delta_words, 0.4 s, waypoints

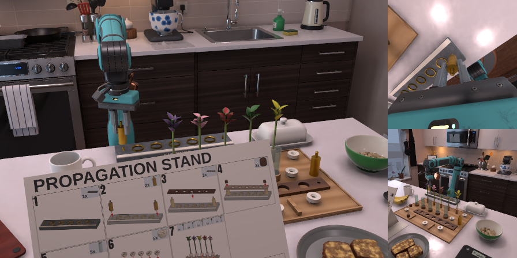R -221 490 1057, 0 100 0, -97 0 23, 24. Camera 582, 0 42 91, 100 1 0

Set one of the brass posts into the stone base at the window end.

R right 1 down 7 near 4 close 7
